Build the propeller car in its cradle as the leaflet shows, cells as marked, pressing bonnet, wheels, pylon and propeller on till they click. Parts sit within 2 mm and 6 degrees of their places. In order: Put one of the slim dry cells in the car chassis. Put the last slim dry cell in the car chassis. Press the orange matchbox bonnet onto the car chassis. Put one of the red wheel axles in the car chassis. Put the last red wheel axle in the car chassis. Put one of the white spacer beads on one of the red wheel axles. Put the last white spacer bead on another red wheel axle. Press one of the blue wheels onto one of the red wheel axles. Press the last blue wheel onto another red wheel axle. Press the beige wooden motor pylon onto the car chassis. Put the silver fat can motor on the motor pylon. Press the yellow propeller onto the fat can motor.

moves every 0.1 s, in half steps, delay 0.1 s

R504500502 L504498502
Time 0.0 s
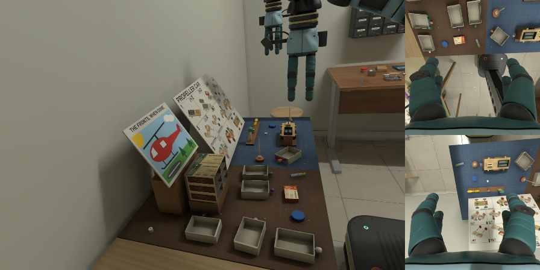C525 R565527501500600500463500407112t519434631i519566631m481566631r481434631e639485520 L553540397500600500537500593111t519566631i519434631m481434631r481566631e600497337

L502498502500502502500
L497502506500506506500
L485506517501514514500
L474512530502524524500
L464514545503536534500
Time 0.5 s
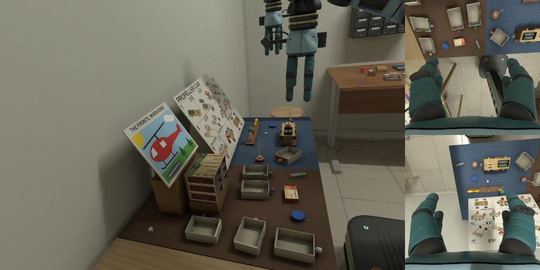C525 R566527501500600500463500407112t519434631i519566631m481566631r481434631e639485520 L552540398497600500540501592111t519566631i519434631m481434631r481566631e600497337

L453514564504550546500
L447512585503566556500
L447504609502584568500e486500519
L455496634501602578500e484500521
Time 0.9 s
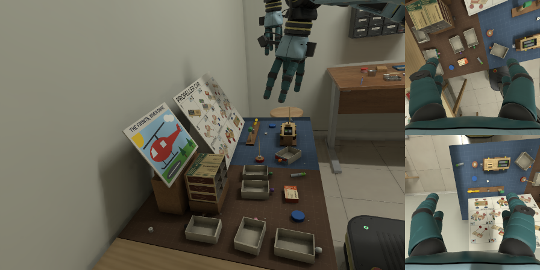C525 R565527501500600500463500407112t519434631i519566631m481566631r481434631e639485520 L544543407475597505561511579111t519566631i519434631m481434631r481566631e598497340

L477482662499620588500e484502521
L510470688500634598500e482508524
L536472694506628598500e480514524
L536490666527592578500e480526522
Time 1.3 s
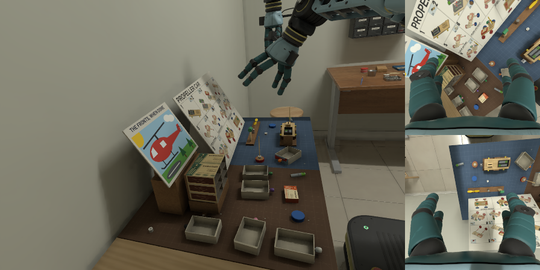C525 R565527501500600500463500407112t519434631i519566631m481566631r481434631e639485520 L537541432444577530583547530111t519566631i519434631m481434631r481566631e595497344

L520522623550554542500e481538516
L517526589554546526500e487542507
L534472567531572560500
L560404549502598616500
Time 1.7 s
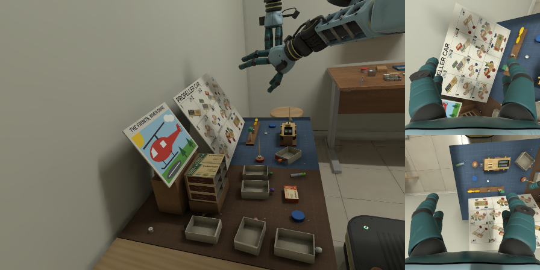C525 R566527501500600500463500407112t519434631i519566631m481566631r481434631e639485520 L540541457442547567569571510111t519566631i519434631m481434631r481566631e591501347

L587358531480606666500
L605350509470598695500
L616368492467588711500
L620396476468580719500e534512453
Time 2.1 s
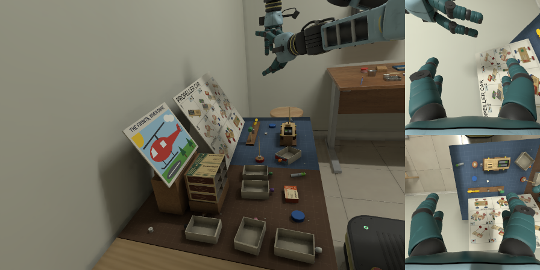C525 R566527501500600500463500407112t519434631i519566631m481566631r481434631e639485520 L552521464465514593496598483111t519566631i519434631m481434631r481566631e595503341

L617430462470574721500e535510457
L611464455472574719500
R504498500 L596504454472576711500
L574542454469580701500
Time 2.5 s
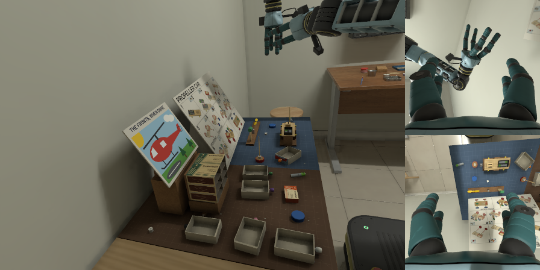C525 R565527501500600500463500407112t519434631i519566631m481566631r481434631e639485520 L572508460497509600402520495111t519566631i519434631m481434631r481566631e601505334

L548572454466584688500
L522586448462588672500e487514511
L499590440461588656500e485514513
L480584431459584638500e487514511
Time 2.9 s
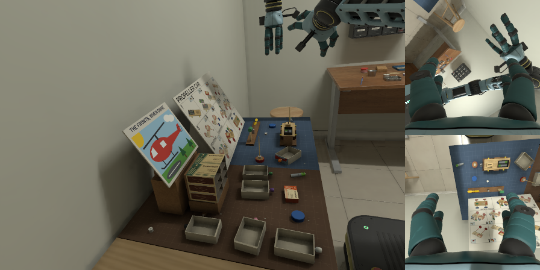C525 R566527501500600500463500407112t519434631i519566631m481566631r481434631e639485520 L582517452517538591445427541111t519566631i519434631m481434631r481566631e602507332

L466576425458580622500e487512513
L459564423459574604500e489512511
L454554426457568590500e489510511
L454542430460562574500e491508509
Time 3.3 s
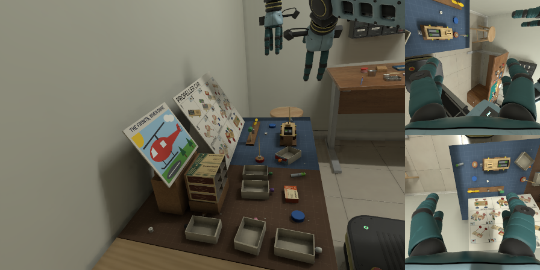C525 R566527501500600500463500407112t519434631i519566631m481566631r481434631e639485520 L577532440514570570529430565111t519566631i519434631m481434631r481566631e601509333

L458532435463554559500e491508509
L463522443468544547500e493510507
L472516454473534536500
L479510466478524526500
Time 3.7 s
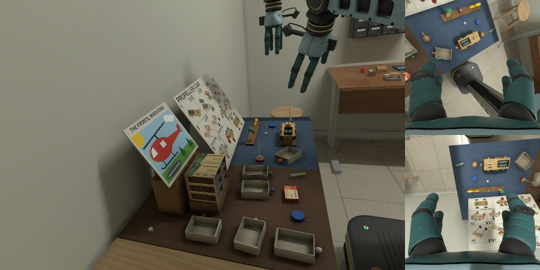C525 R566527501500600500463500407112t519434631i519566631m481566631r481434631e639485520 L570538428504586550570462560111t519566631i519434631m481434631r481566631e600511334

L488504477485516515500
hold
hold
L502498500498500502500
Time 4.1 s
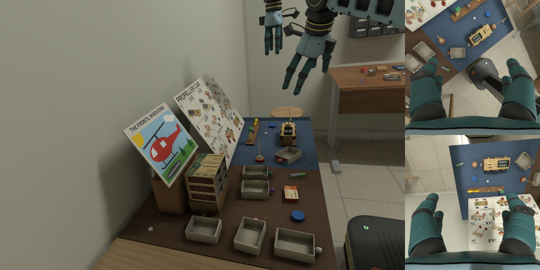C525 R566527501500600500463500407112t519434631i519566631m481566631r481434631e639485520 L567540423500591542580476554111t519566631i519434631m481434631r481566631e600511334

hold
hold
hold
hold
hold
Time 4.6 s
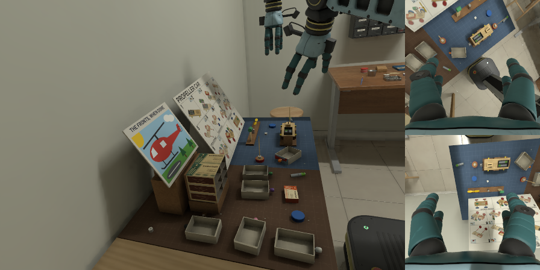C525 R566527501500600500463500407112t519434631i519566631m481566631r481434631e639485520 L566540423499591541581477555111t519566631i519434631m481434631r481566631e600511334

L504498502
L506498501
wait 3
B501500500
B507497502
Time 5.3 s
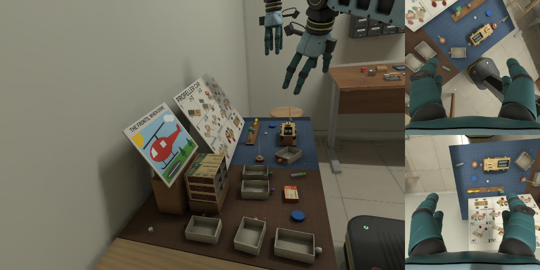C525 R566527501500600500463500407112t519434631i519566631m481566631r481434631e639485520 L567540423499591541581477555111t519566631i519434631m481434631r481566631e600511334

B519491506
B531486510
B538483512
L495502508 B539482513
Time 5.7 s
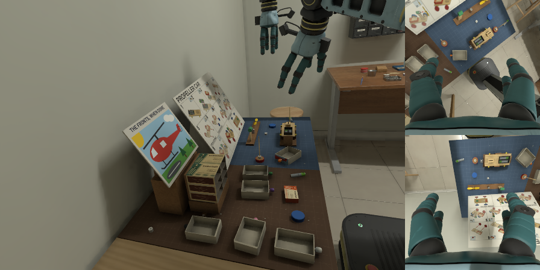C525 R560526504500600500465500406112t519434631i519566631m481566631r481434631e632485525 L562539426498591541580477556111t519566631i519434631m481434631r481566631e595511339

B534484511
B524490507
B510496503
hold
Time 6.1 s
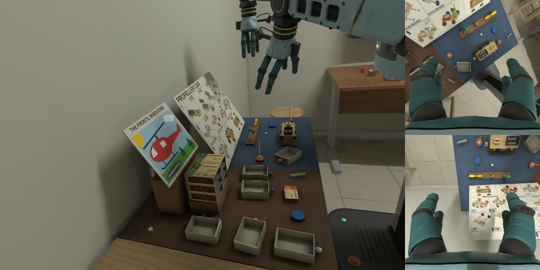C525 R544528513501600500468500405112t519434631i519566631m481566631r481434631e618485535 L549540435497591540578477558111t519566631i519434631m481434631r481566631e587511347

hold
hold
hold
hold
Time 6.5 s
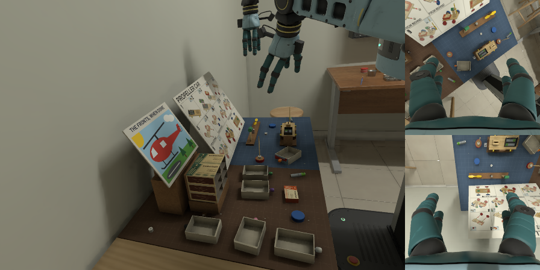C525 R546526511500600500468500405112t519434631i519566631m481566631r481434631e617485535 L551539433496591541578477558111t519566631i519434631m481434631r481566631e587511347

hold
hold
hold
hold
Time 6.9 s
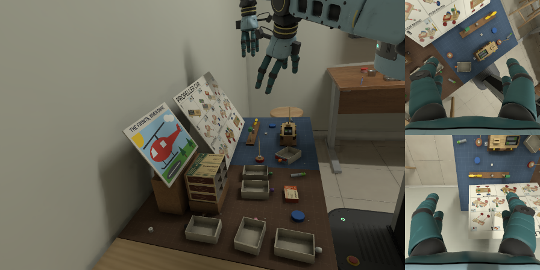C525 R545527512500600500468500405112t519434631i519566631m481566631r481434631e617485535 L550540434497591541578477558111t519566631i519434631m481434631r481566631e587511347

hold
hold
hold
hold
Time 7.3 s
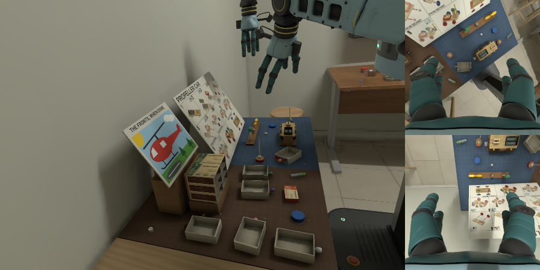C525 R545527512500600500468500405112t519434631i519566631m481566631r481434631e617485535 L550540434497591541578477558111t519566631i519434631m481434631r481566631e587511347

R504506502e498510498 L504506500e498508502
R504520502e498522496 L502518502e498520502
R504536502e498540496 L502536502e498538502
R502550500e498554496 L502550502e498552502
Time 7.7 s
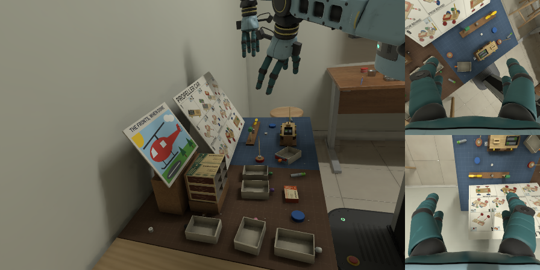C525 R545528512500600500468500405112t519434631i519566631m481566631r481434631e617486535 L550541434497591541578477558111t519566631i519434631m481434631r481566631e587512347

R502564500e496562500 L502564502e500560500
R504566500e498562502 L504566500e500558500
R504564502e498560502 L504564500e500558500
R504554502e498556498 L504554502e498556502
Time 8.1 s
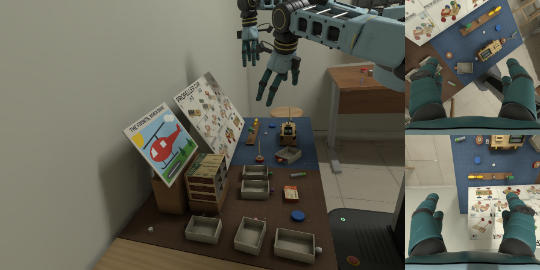C525 R545538512500600500468500405112t519434631i519566631m481566631r481434631e617495535 L550551434497591541578477559111t519566631i519434631m481434631r481566631e587521347

R504552502e498554496 L502550502e496554502
R504552502e498556496 L502552502e496554502
R504554502e498558498 L502554500e498556502
R504554500e498558498 L504552500e498556502
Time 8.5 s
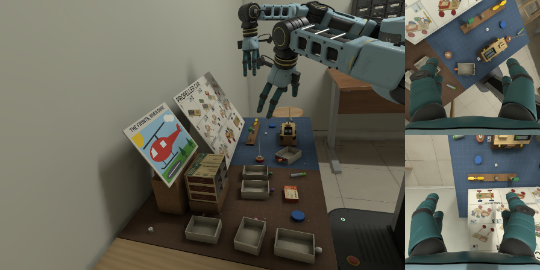C525 R545547512500600500468500405112t519434631i519566631m481566631r481434631e617504535 L550560434497591541578477558111t519566631i519434631m481434631r481566631e587530347

R504554500e498558498 L504552502e498554502
R504552500e498556496 L502550502e498554502
R502544502e498554492 L502544502e496554504
R502528502e498542492 L502530500e496542504
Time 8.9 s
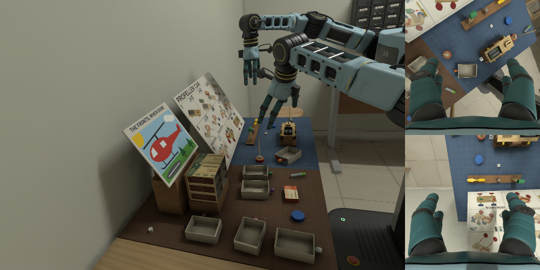C525 R545557512500600500468500405112t519434631i519566631m481566631r481434631e617513535 L550569434497591541578477558111t519566631i519434631m481434631r481566631e587539347

hold
hold
hold
hold
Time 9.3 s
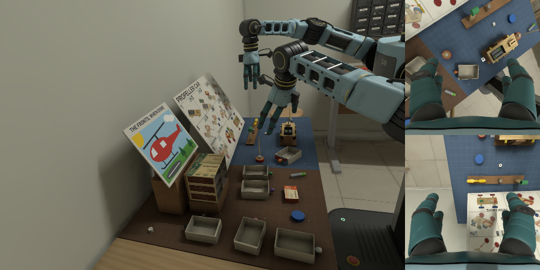C525 R545560512500600500468500405112t519434631i519566631m481566631r481434631e617518534 L550573434497591541578477558111t519566631i519434631m481434631r481566631e587544347

L502500502
hold
R504502500t500504500i500496500m500496500r500504500 L504502500t500495500i500505500m500505500r500495500
R512506502t500512500i500488500m500488500r500512500 L516522491500504502500t500488500i500512500m500512500r500488500
R522514501t500512500 L529544481500510504500t500488500i500512500m500512500r500488500
R536522501498498498500t500511500i500489500m500489500r500511500 L537556475500512506500t500489500i500511500m500511500r500489500
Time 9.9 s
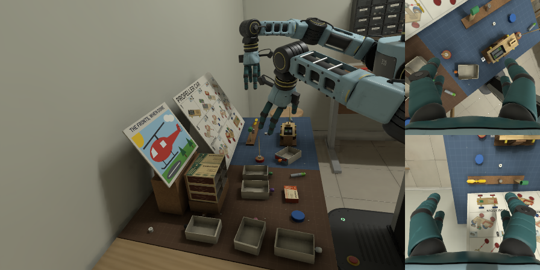C525 R545561512500600500468500405105t519440632i519561632m481561632r481439632e617518535 L550574434497591541578477558105t519560631i519439631m481439631r481561631e588544347

R548532500498498494500t500511500i500489500m500489500r500510500 L537554475500510506500t500489500i500511500m500511500r500489500
R558540500496496488500t500511500i500489500m500489500r500511500 L527538483t500489500i500511500m500511500r500489500
R564546500495494484500t500511500i500490500m500490500r500510500 L516520493498504500500t500489500i500511500m500511500r500489500
R566548500493492480500t500511500i500490500m500490500r500510500 Lt500489500i500511500m500511500r500489500
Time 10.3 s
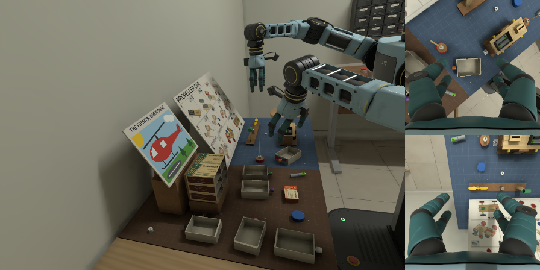C525 R552565512503600499469500405076t519455631i519547632m481547632r481452632e621519542 L556583430496591541582479554076t519545631i519453631m481453632r481547631e594547341

R566550500493492478500t500504500i500490500m500490500r500511500 Lt500489500i500511500m500511500r500489500
R568548500493492476500t500505500i500496500m500496500r500504500 L502500500500500500500t500495500i500510500m500510500r500490500
R568548500493490474500i500496499m500496499r500504499 L502498500t500496500i500505500m500505500r500495500
R568550500493490472500t500504499i500496499m500496499r500504499
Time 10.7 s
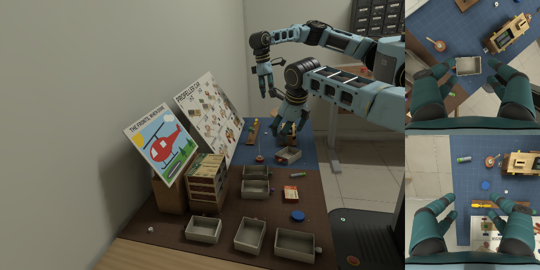C525 R563574512514599496473500404057t519464632i519537632m481537632r481463632e624522548 L556584430497591541582479553051t519533631i519465632m481466632r481535632e594547341

R566550500493490472500t500501500i500498500m500498500r500502500 Lt500493499i500507499m500507499r500493499
R566550500493490472500i500499500m500499500r500501500 Lt500498499i500504499m500504499r500496499
R566550500493490474500t500499500 Lt500501500i500501500m500501500r500499500
R566552500493492476500
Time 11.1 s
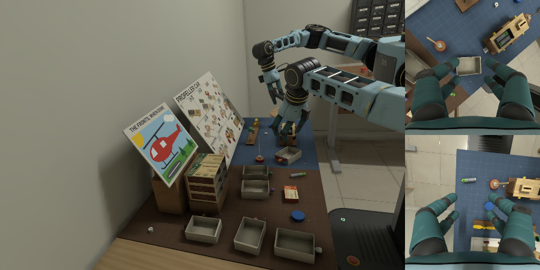C525 R574582512529596494479501402052t519466631i519534631m481534631r481466631e625526552 L556584430497591541582479553041t519528631i519471631m481471631r481529631e594547341

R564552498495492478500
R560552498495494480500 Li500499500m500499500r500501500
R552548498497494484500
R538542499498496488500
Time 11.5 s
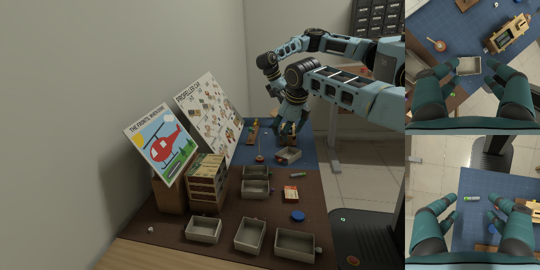C525 R585591511541591493484500401052t519466631i519534631m481534631r481466631e627530555 L556584430497591541582479553044t519531631i519470631m481470631r481530631e594547341

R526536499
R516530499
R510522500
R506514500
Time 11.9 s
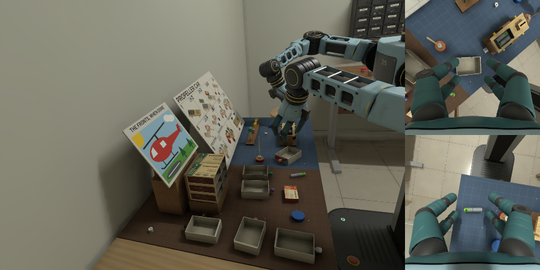C525 R590597511546588493485500401052t519466631i519534631m481534631r481466631e627533556 L556584430497591541582479553045t519531631i519470631m481470631r481531631e594547341

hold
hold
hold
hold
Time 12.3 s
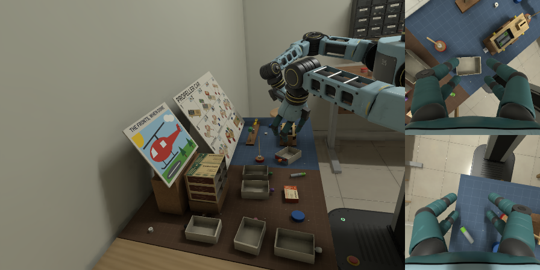C525 R590599511546588493485500401052t519466631i519534631m481534631r481466631e627534557 L556584430497591541582479553045t519531631i519470631m481470631r481531631e594547341

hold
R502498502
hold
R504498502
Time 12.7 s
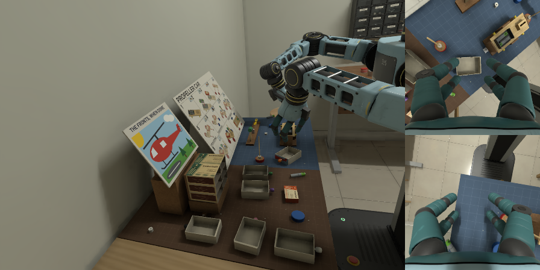C525 R590599511546588493485500401052t519466631i519534631m481534631r481466631e627534557 L556584430497591541582479553045t519531631i519470631m481470631r481531631e594547341

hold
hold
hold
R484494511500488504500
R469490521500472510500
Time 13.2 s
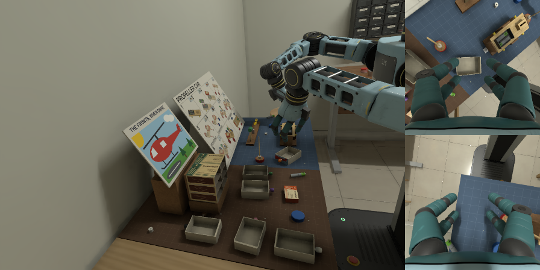C525 R590599511546588493485500401052t519466631i519534631m481534631r481466631e627534557 L556584430497591541582479553045t519531631i519470631m481470631r481531631e594547341

R463488525501448520500e492482486
R467488523499426530500
R473488519495412536500
R477488517489406536500
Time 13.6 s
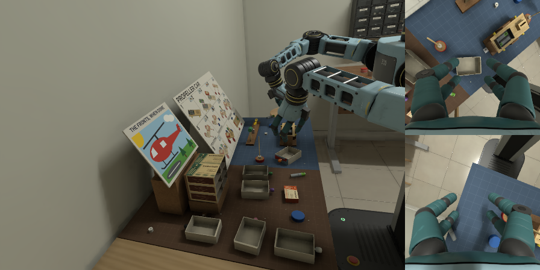C525 R585598515538592503510499401052t519466631i519534631m481534631r481466631e626532555 L556584430497591541582479553045t519531631i519470631m481470631r481531631e594547341

R479490519485404535500
R481492519481404533500
R481492519477402529500
R481492519473402527500
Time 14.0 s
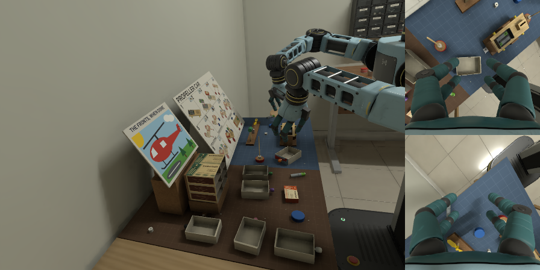C525 R580596518515598510561499421052t519466631i519534631m481534631r481466631e632531560 L556584430497591541582479553045t519531631i519470631m481470631r481531631e594547341

R481494519469404521500
R479494519465404517500e541524531
R477496521462404513500
R475496521462404509500
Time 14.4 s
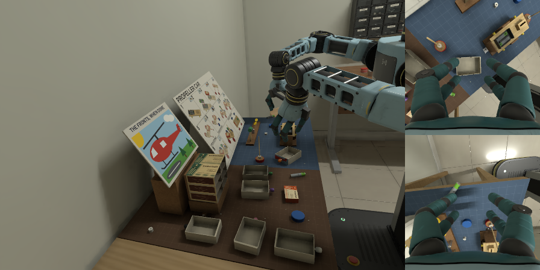C525 R576595521500600496594499466052t519466631i519534631m481534631r481466631e639535566 L556584430497591541582479553045t519531631i519470631m481470631r481531631e594547341

R471500523462404503500
R471508521464406499500
R478522513472424497500
R490532504480448497500
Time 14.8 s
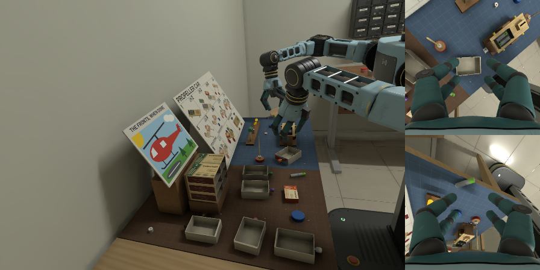C525 R571595524506597475598499520052t519466631i519534631m481534631r481466631e639540567 L556584430497591541582479553045t519531631i519470631m481470631r481531631e594547341

R498526500490472498500
hold
hold
hold
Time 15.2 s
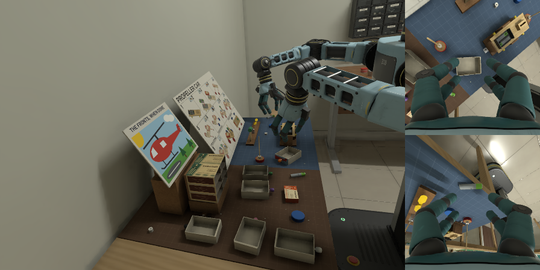C525 R570599524515594469591500543052t519466631i519534631m481534631r481466631e635543565 L556584430497591541582479553045t519531631i519470631m481470631r481531631e594547341

hold
R500510498
R500520498
R500528498
R502530500
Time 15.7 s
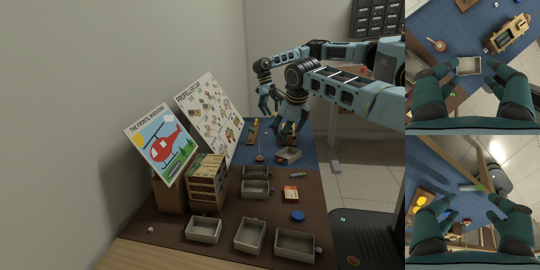C525 R570601524515594469590500543052t519466631i519534631m481534631r481466631e635544564 L556584430497591541582479553045t519531631i519470631m481470631r481531631e594547341

R502526500
R502520500
R502512500
hold
